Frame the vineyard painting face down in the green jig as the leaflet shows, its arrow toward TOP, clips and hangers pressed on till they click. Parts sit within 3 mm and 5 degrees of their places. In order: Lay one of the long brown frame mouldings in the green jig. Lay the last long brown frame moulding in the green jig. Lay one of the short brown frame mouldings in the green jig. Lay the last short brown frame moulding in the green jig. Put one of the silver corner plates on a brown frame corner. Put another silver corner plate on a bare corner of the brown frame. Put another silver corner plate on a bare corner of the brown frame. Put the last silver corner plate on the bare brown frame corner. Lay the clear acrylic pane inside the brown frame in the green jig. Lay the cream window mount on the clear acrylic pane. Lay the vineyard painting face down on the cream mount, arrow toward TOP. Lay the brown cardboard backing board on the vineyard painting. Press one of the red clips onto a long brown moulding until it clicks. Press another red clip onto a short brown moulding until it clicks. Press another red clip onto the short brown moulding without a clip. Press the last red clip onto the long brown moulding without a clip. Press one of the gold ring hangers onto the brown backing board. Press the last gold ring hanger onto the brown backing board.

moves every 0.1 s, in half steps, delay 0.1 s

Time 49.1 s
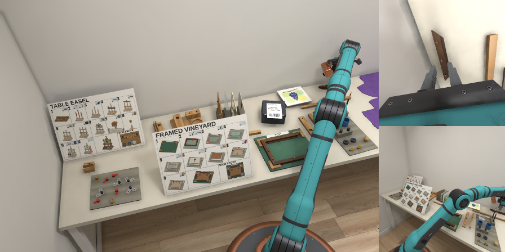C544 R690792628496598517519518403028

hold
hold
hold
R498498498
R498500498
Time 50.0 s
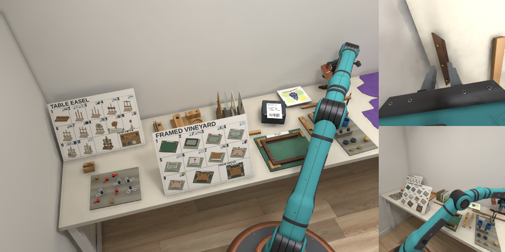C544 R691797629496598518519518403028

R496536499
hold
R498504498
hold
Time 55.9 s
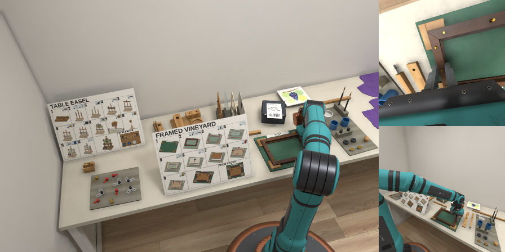C544 R621800514505600502403505478017

hold
hold
hold
R500494498
R500476498
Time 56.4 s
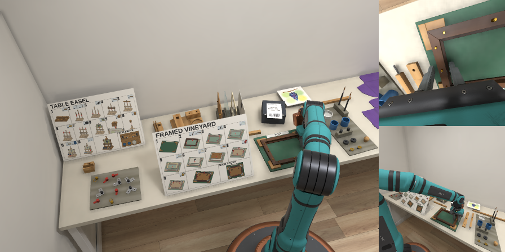C544 R621801514505600502403506478036

R496452499502500500490
R472422504
R444402512
R404402523
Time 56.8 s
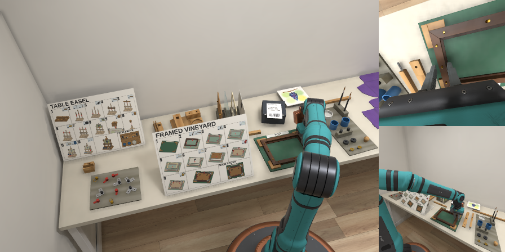C544 R621797514505600503403506478026

R376412531500498502500
R354424537
R346430537
R343430537
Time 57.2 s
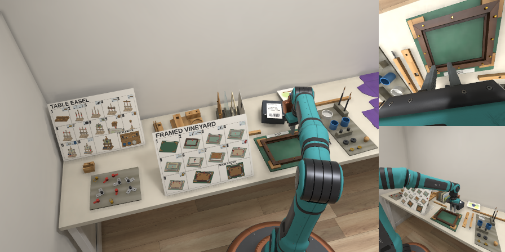C544 R604781518505600503403506477026

R342432535
R340436532
R337440529499498504500
R334444525
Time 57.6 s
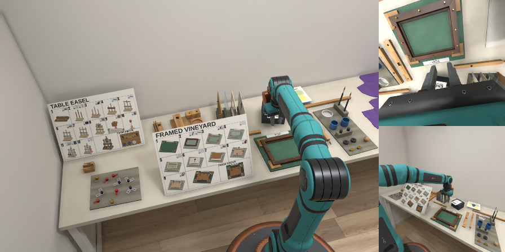C544 R582772524506600503403506477026

R333448520
R330454512
R329458508
R327462501499498504500
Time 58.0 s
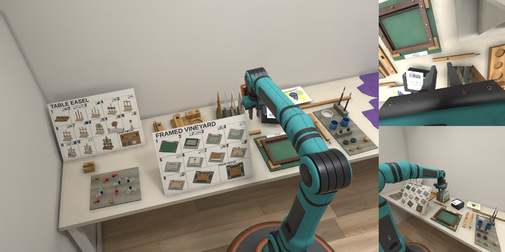C544 R554763528505600503403505476026

R326468496
R325474490
R326478485
R325482480
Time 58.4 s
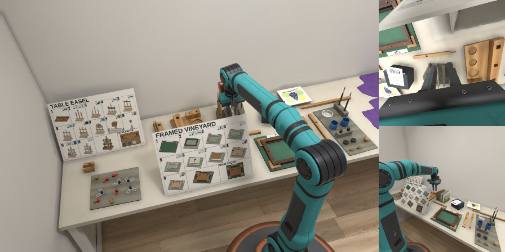C544 R530758528504600503403505475026

R327488474
R328494471497498503500
R329496467
R328498464
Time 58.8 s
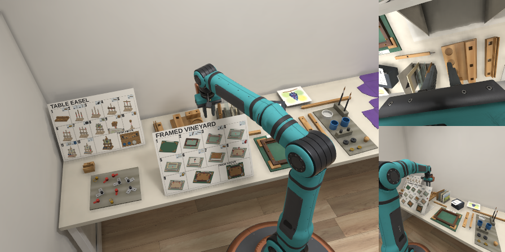C544 R500755525504600502403505475026

R328500461
R329502459
R330506455499498504500
R333510452
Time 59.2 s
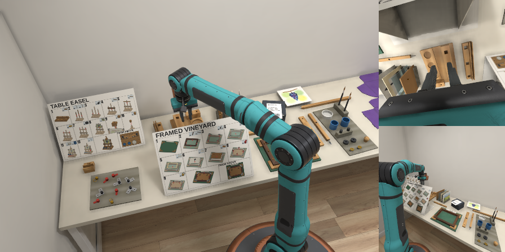C544 R473755520503600502403504474026

R334514446
R339520438
R340526431
R346532425497498503500
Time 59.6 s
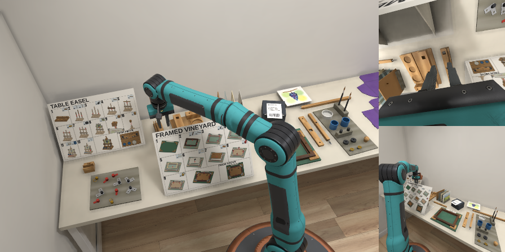C544 R447757512503600502404503474026

R351538417
R357544411
R360548407
R368554400
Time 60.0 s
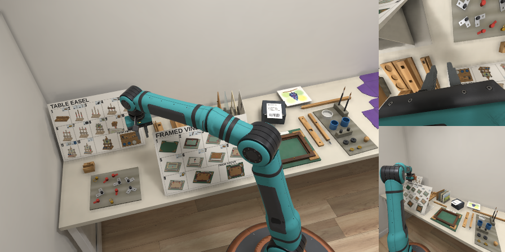C544 R423762500502600501404502473026

R374558395
R379564391499498504500
R385568386
R389570385
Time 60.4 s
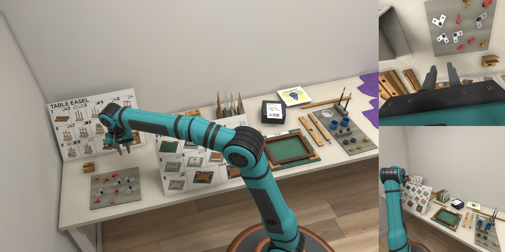C544 R403771484502600501404502472026

R394572384
R398574385
R406576393
R430570419
